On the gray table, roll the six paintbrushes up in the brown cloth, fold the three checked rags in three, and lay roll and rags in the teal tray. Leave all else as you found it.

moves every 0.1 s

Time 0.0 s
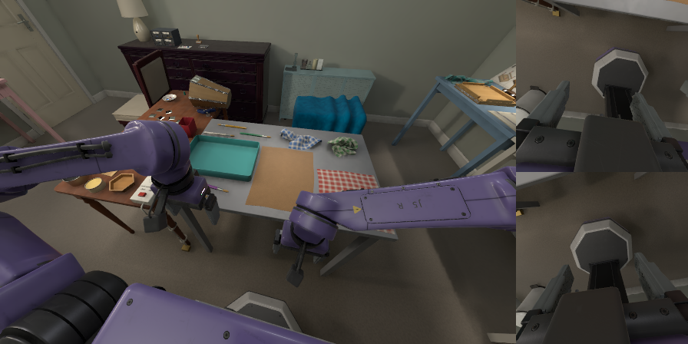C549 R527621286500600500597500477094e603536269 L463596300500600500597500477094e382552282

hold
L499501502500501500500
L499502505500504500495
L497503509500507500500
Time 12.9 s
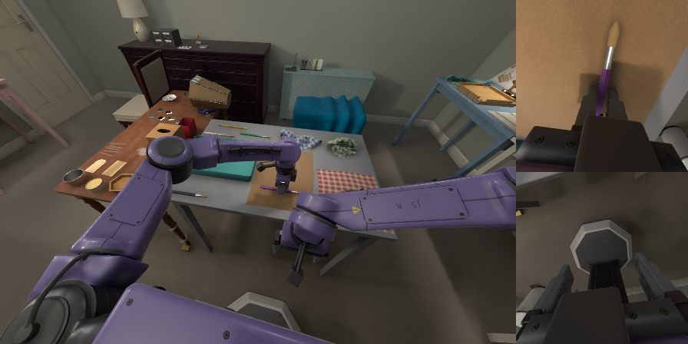C549 R527622286500600500597500477094e603536270 L525645354500600500480500402019e451568321

L500489501
L500480501e498493500
L499472500
L494466499
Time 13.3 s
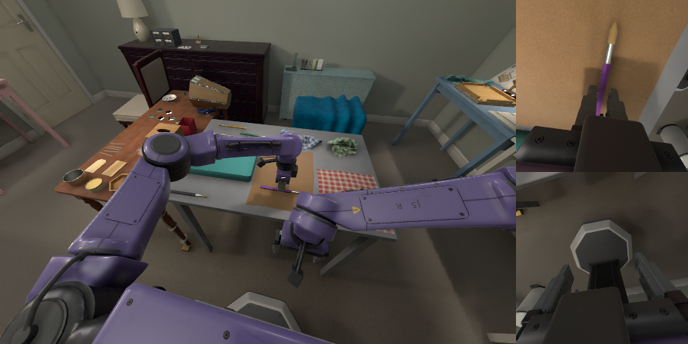C549 R527622286500600500597500477094e603536269 L525638354499600500480499402019e450566321

L486463499500500500503
L473470499
L462480498e461488498
L455490498e456494497
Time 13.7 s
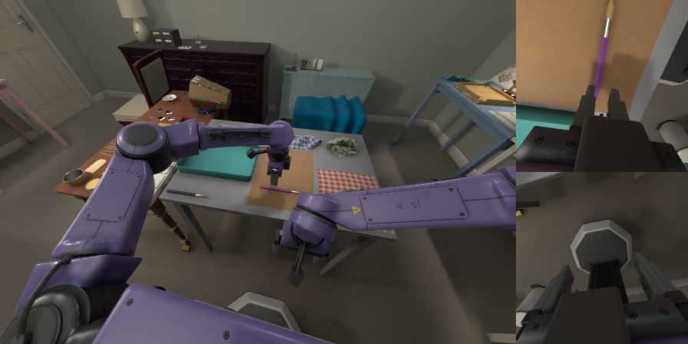C549 R527622286500600500597500477094e603536269 L515628354500600500480500402022e442559321

L452496498500499500500e454498495
L452498498e456498493
L452499498e455499490
L452499498e457499488
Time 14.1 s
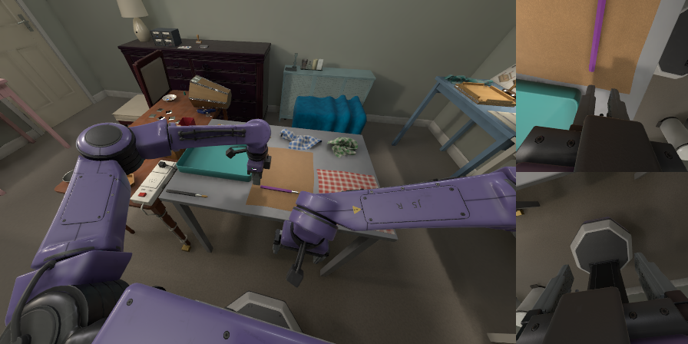C549 R527622286500600500597500477094e603536269 L499627353500600500481500402022e425558318

L451500497499500500503e458501486
L452499497e459502484
L452499498e462502483
L452499498500499501500e462504481
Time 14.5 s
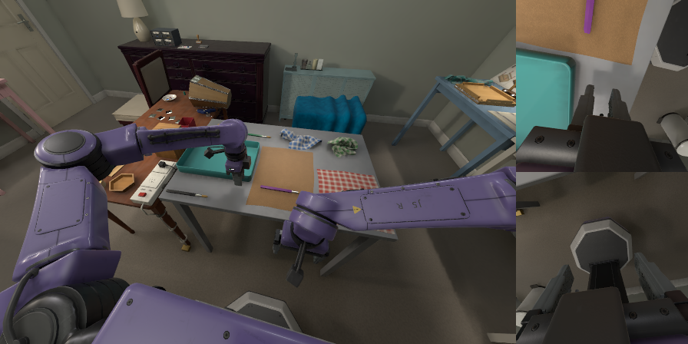C549 R527622286500600500597500477094e603536269 L482627352501600500481500402025e411559313

L452499498e463505479
L452499498e464506477
L452499498500499500503e467506476
L452498498e469506475
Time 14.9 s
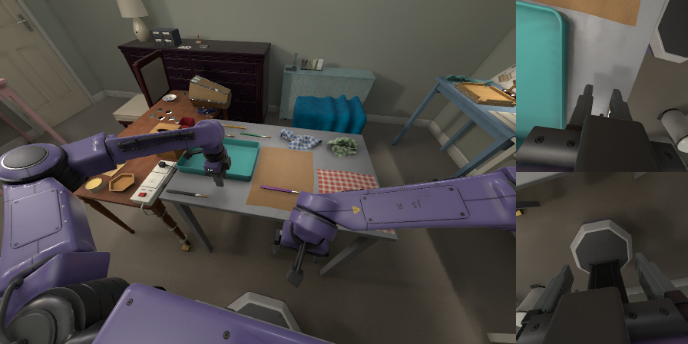C549 R527622286500600500597500477094e603536269 L465627351501600500482500402028e398561305

L452498497e471507474
L452499497e472509473
L453499497e474509472
L452499498e476511472
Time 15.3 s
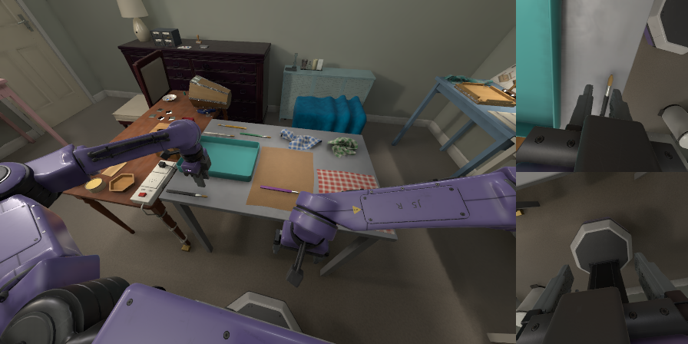C549 R527622286500600500597500477094e603536269 L448626350501600500482500402028e387564295

L453500498500499501503
L453502498
L456507498
L466515499
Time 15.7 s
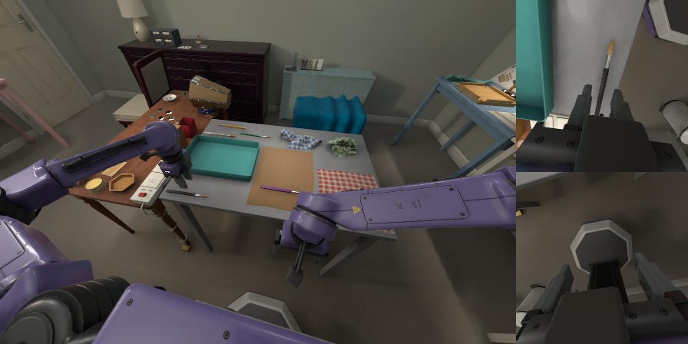C549 R527622286500600500597500477094e603536269 L432627350500600500483500401031e380567285

L479522499
L491523500
L497520500
L500512500
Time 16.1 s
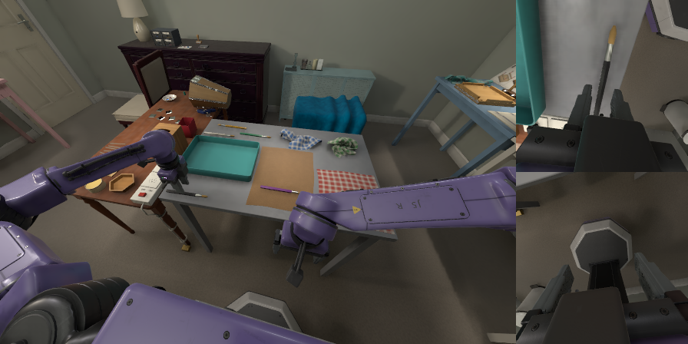C549 R527622286500600500597500477094e603536269 L428635350500600500483500401031e379570282

L500505500500500500500
hold
hold
L501502500
L501504500
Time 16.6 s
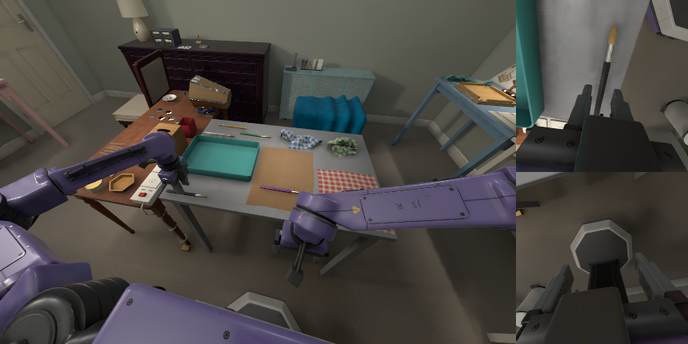C549 R527622286500600500597500477094e603536269 L428636350500600500483500401031e379570283

L501508499
L500510499
L500513500
L501514500
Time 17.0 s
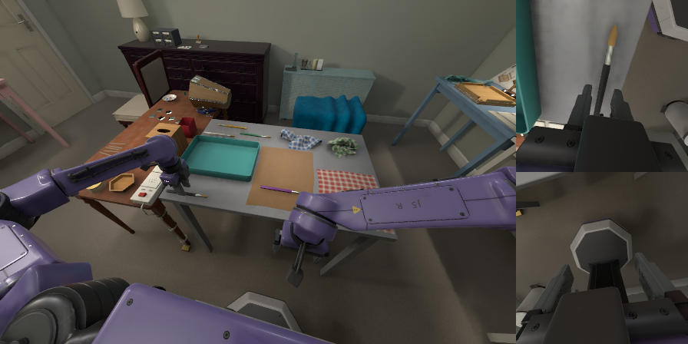C549 R527622286500600500597500477094e603536269 L428639349500600500483500401031e379570283

L501514500
L501513500
L500510500
L500507500
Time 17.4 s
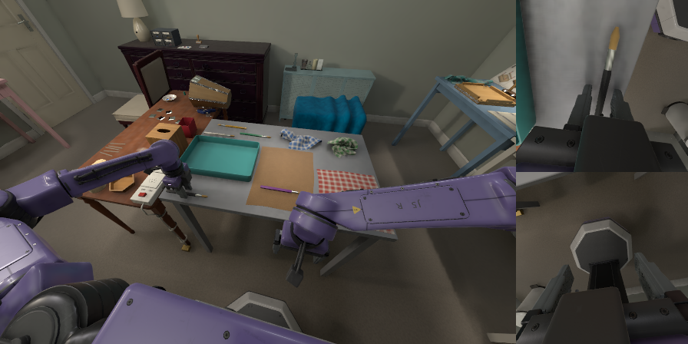C549 R527622286500600500597500477094e603536269 L429643349500600500483500401031e379570284

L500504500
hold
hold
hold
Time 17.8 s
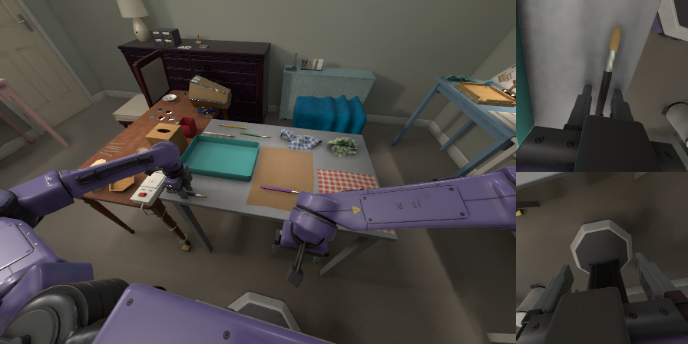C549 R527622286500600500597500477094e603536269 L429645350500600500483500401031e379571284

L500500500500500500497
hold
L500500500500500500497
hold
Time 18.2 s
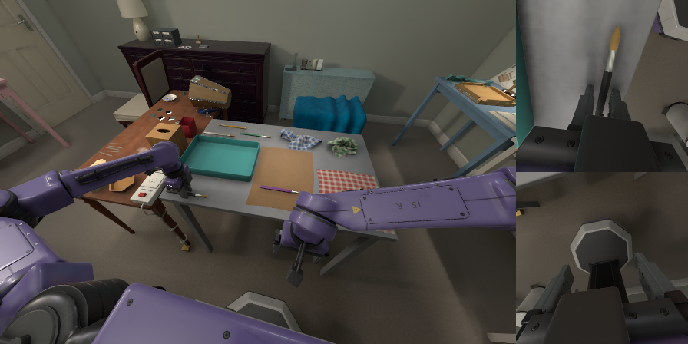C549 R527622286500600500597500477094e603536269 L429645350500600500483500401025e380571284

L501500500500500500497
hold
L500500499500500500497
hold
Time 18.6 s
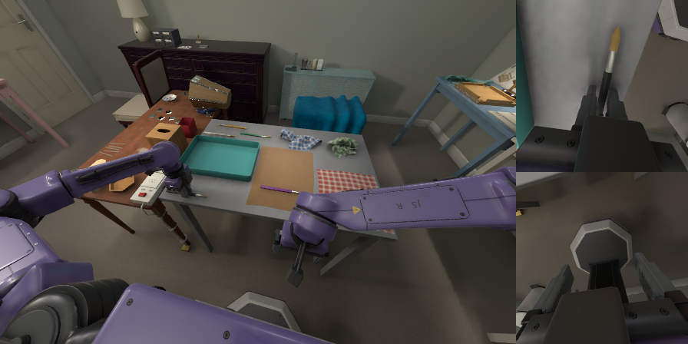C549 R527622286500600500597500477094e603536269 L429645349500600500483500401019e380571284

L500499500500500500497
L500499500
L500500500500500500497
L500500500
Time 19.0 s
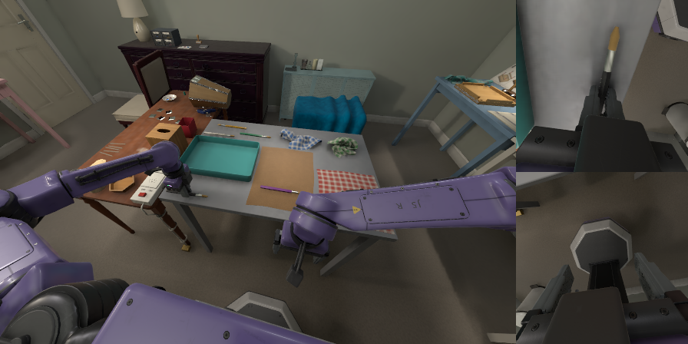C549 R527622286500600500597500477094e603536269 L429645349500600500483500401013e379571284

L500500500500500500497
hold
L500500500500500500497
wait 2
L500494500
L500488500
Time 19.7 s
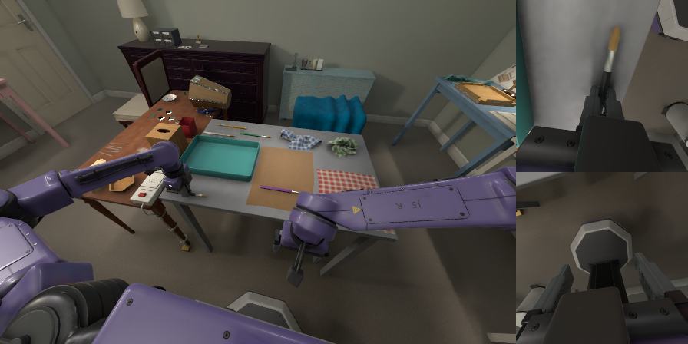C549 R527622286500600500597500477094e603536269 L429644349500600500483500401012e379571284

L501478500
L502472500
L511468501
L522468502
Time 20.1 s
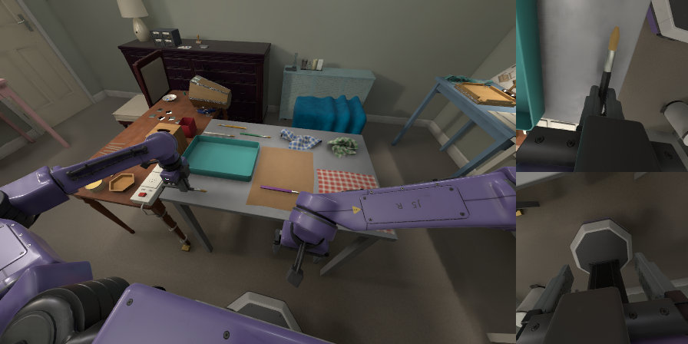C549 R527622286500600500597500477094e603536269 L431634350500600500483500401012e379569284

L535476503500501500500
L543486504e518492527
L548494505e522492530
L549498505
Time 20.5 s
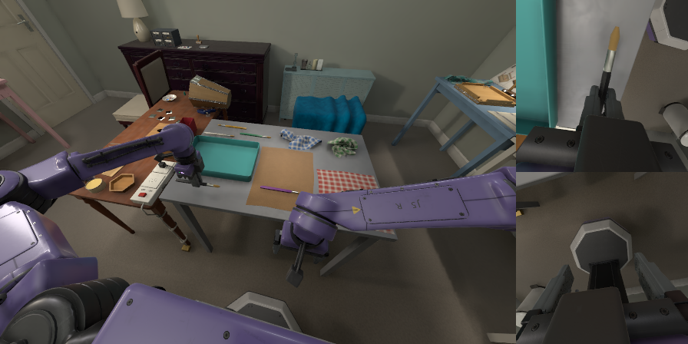C549 R527622286500600500597500477094e603536269 L445629351500600500482500402012e385566292

L549499505
L549498505
L549498505
L549499505e533492527
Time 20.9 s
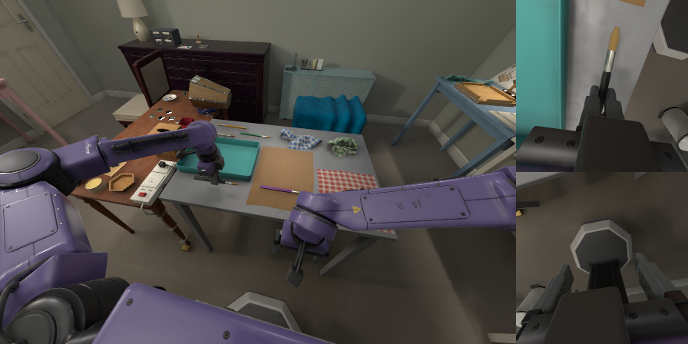C549 R527621286500600500597500477094e603536269 L463629353500600500483500402012e395561302

L549499505e535495526
L549499505e536496524
L549498505e537496522
L550498504500501499500e538497520
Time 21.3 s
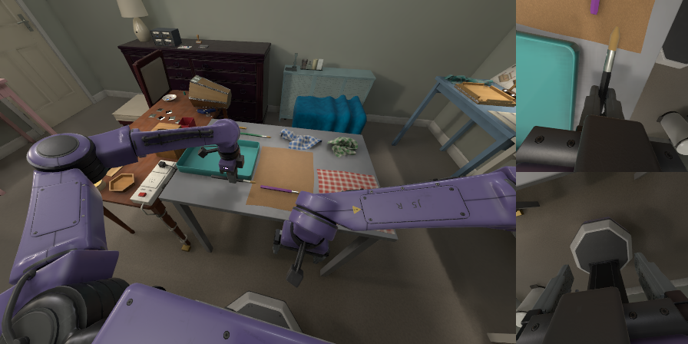C549 R527622286500600500597500477094e603536269 L478628355500600500483500402012e408560311

L550498504
L549499505
L549499505
L549499505e544500512
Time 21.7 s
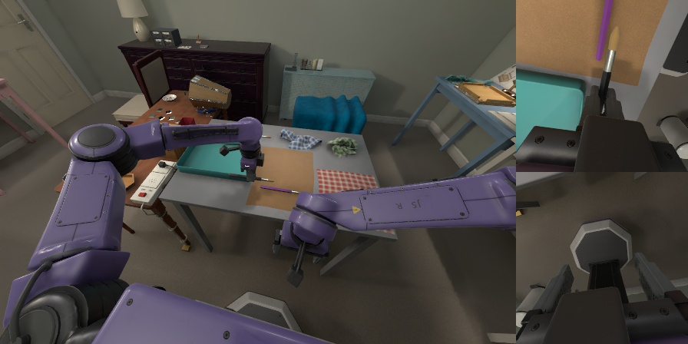C549 R527622286500600500597500477094e603536269 L497628357500600499482500402012e422558317

L549499504e545502510
L549499504e546504508
L549499505e546504505
L548501505e547506503
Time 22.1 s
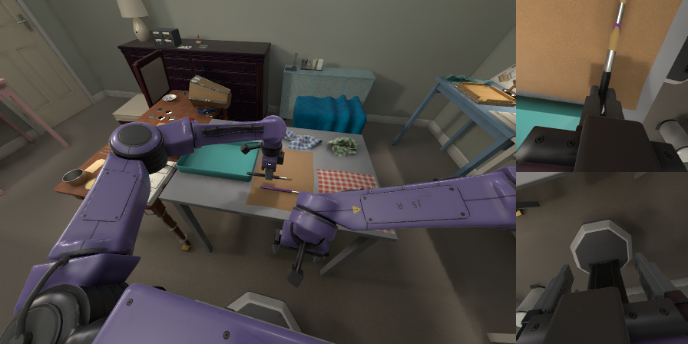C549 R527622286500600500597500477094e603536269 L514628359500600499482499402012e439559320

L543511504e543511501
L536522504e538517500
L522530503
L510532502
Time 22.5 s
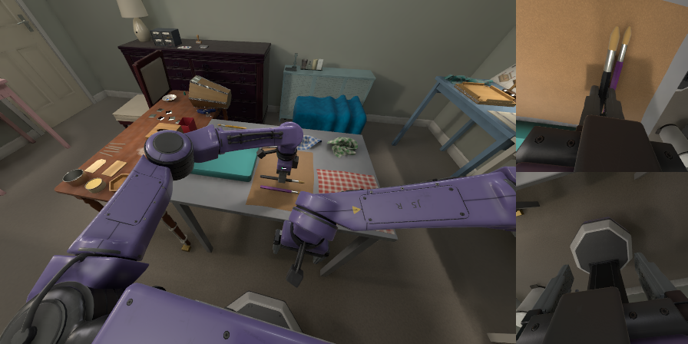C549 R527622286500600500597500477094e603536269 L525634360500600499482499402012e453564321

L502527501
L500521500
L500513501
L500508501
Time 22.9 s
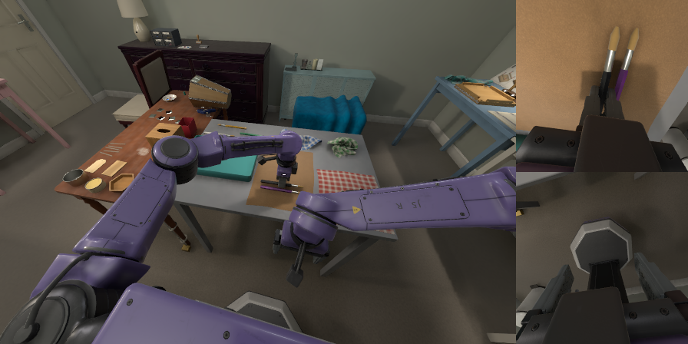C549 R527622286500600500597500477094e603536269 L526642360500600500482500402012e454568321

L501505501
L501503501
L501503500
hold
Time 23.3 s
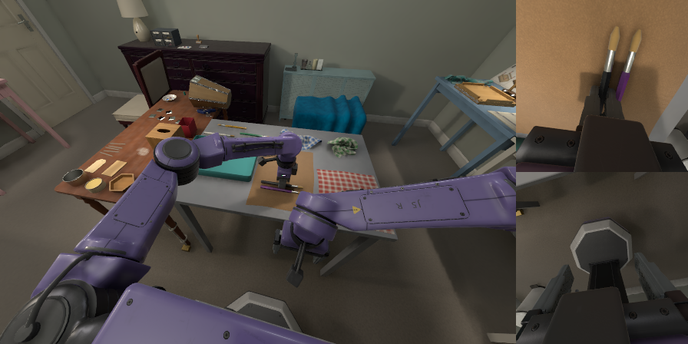C549 R527622286500600500597500477094e603536269 L527644360501600500482500402012e455569321

L500502500
hold
hold
hold
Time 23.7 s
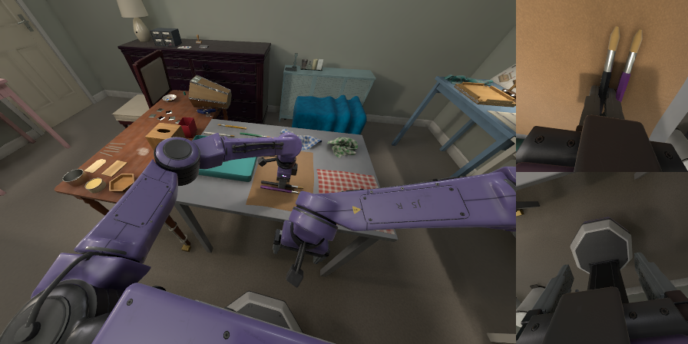C549 R527622286500600500597500477094e603536269 L527644360501600500482500402012e455569321

L500500501500501500505
hold
L501501501
hold
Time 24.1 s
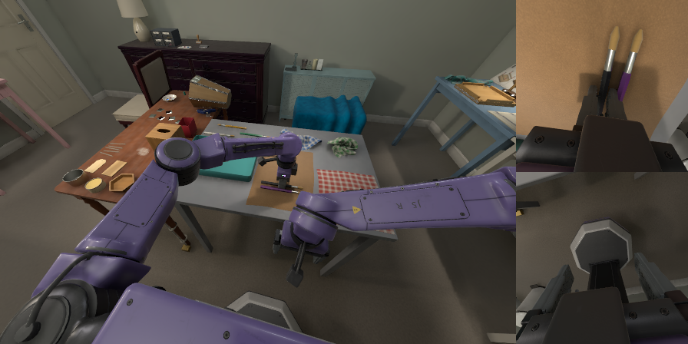C549 R527622286500600500597500477094e603536269 L527644361501600500481500402017e455569321

hold
hold
L499494500
L499488500
L500479500e497491500
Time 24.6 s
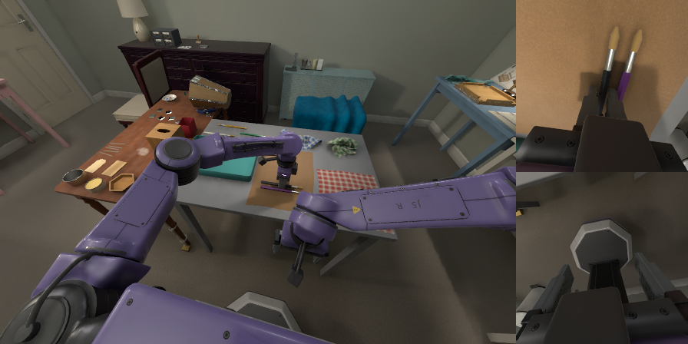C549 R527622286500600500597500477094e603536269 L527643361500600500481500402017e455569321

L500472500e497489500
L499464500e496486500
L495459501
L487458502
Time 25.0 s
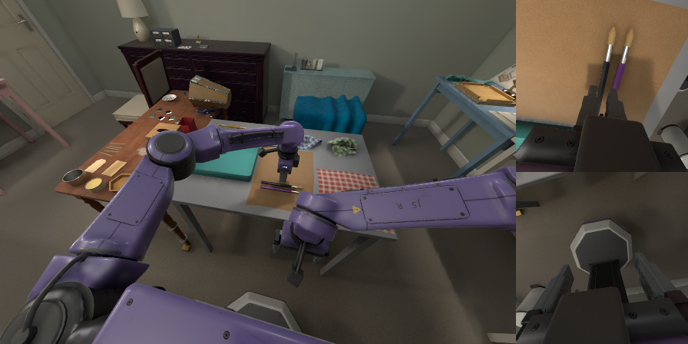C549 R527622286500600500597500477094e603536269 L526631361501600500481500402017e453564321

L477462503500500501503
L467471504
L460479504500500500503
L456484504499501500500e460492498
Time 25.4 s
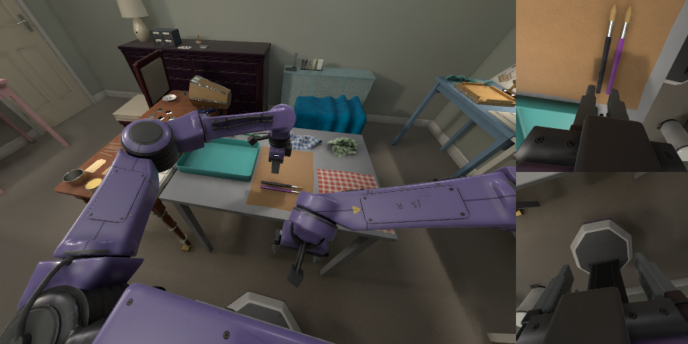C549 R527622286500600500597500477094e603536269 L518621362500600500481500402021e444556320

L454486505e459497497
L454487505
L454487505500501501504
L455487504
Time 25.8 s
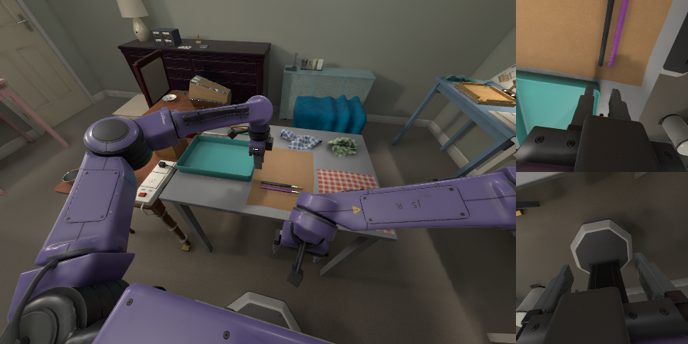C549 R527622286500600500597500477094e603536269 L500615364500600500480500402025e430555318

L455487504
L455487505e466499489
L454488505500501500503
L454487505
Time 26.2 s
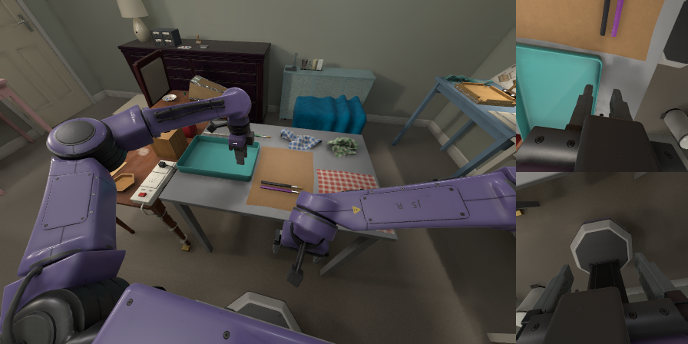C549 R527622286500600500597500477094e603536269 L484611365500600500479500402028e417554315

L455487505
L460489504
L466490504499501501500
L474493502
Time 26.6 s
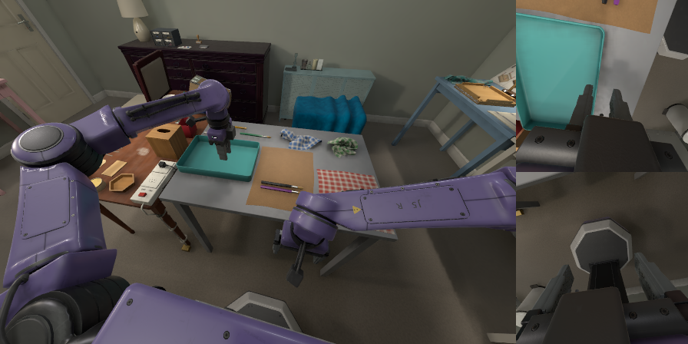C549 R527622286500600500597500477094e603536269 L471607367500600500478501402028e408553310

L481495502e489503494
L489497501
hold
hold
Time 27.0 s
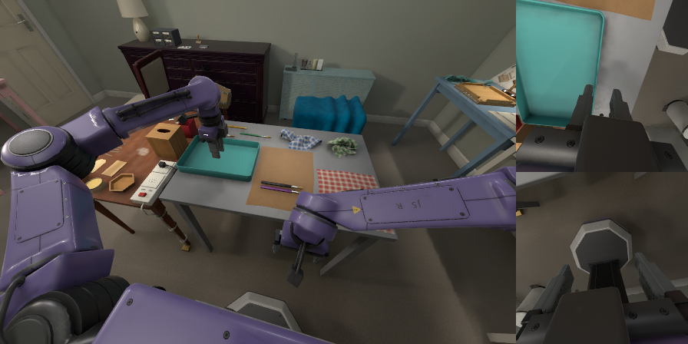C549 R527622286500600500597500477094e603536269 L465605367500600500477500403028e405554308

hold
hold
R499500502501500501500
R497500506503500502500
R493499513506500504500
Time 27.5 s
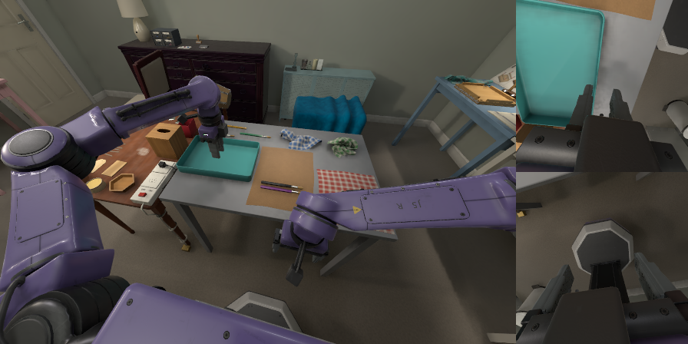C549 R526622287499600502597502477094e604536269 L465605367500600500477500403028e405554308

R489498520510499507500
R485495528514498510500
R480492534517497514500e506501495
R476487538520497517500e508501494
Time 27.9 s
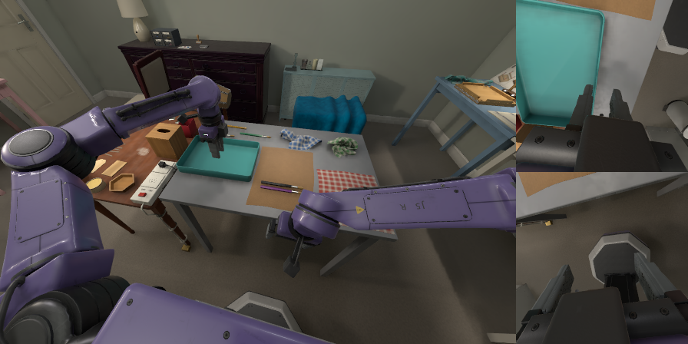C549 R521620297486597518597518481094e605537269 L465605367500600500477500403028e405554308

R471481541523495520500e508502494
R467473541525493522500e510503494
R463465538525490525500e510504493
R461458532525487527500e512505492
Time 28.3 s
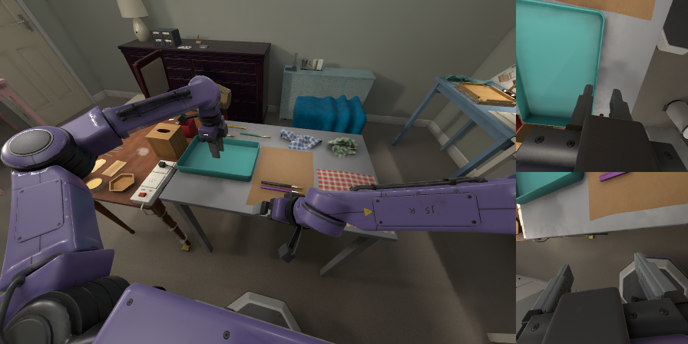C549 R509611311459581541589546499094e607538267 L465605367500600500477500403028e405554308

R460451523525483528500e513506491
R461447511525479527500e513506491
R464444498524475526500e514507490
R470446483522471524500e515507488
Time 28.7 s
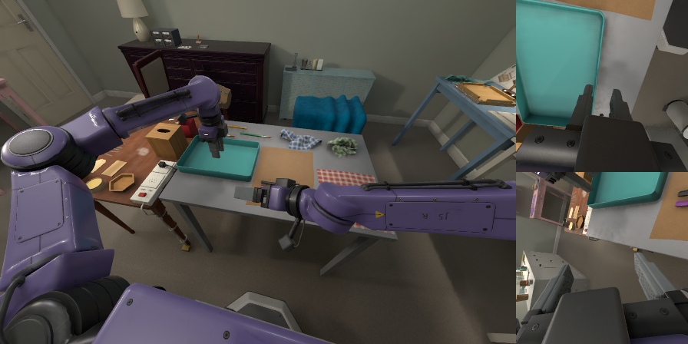C549 R497595315430553547570565530094e611539264 L465605367500600500477500403028e405554308

R477451470520467520500e516508487
R487459458518464515500e517508485
R497469451516462509500e517509484
R508482447515462503500e516508483
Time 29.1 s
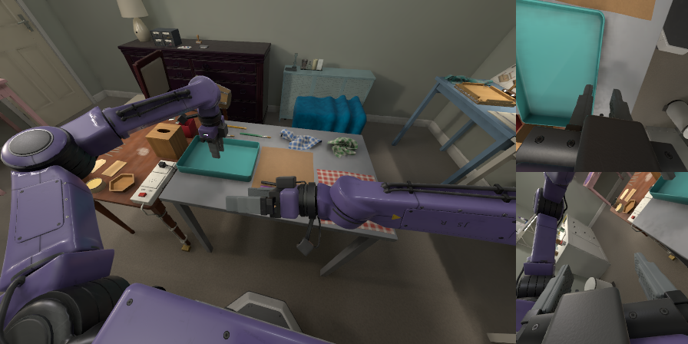C549 R491578301405528517531564570094e617541259 L465605367500600500477500403028e405554308

R520497447513463495500e516508481
R532510451512465488500e515507480
R543523458512468481500e514507480
R552532468511472475500e515507480
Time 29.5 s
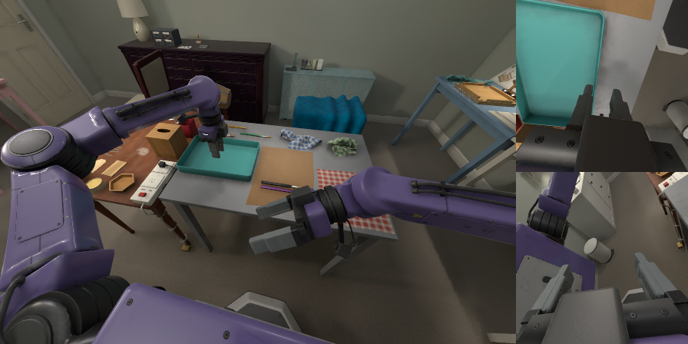C549 R503582284410541484507549587094e622544252 L465605367500600500477500403028e405554308

R560539478511477470500e512506481
R567542490511483466500e511506481
R572541500512487464500e511506481
R576537508512492463500e508506483
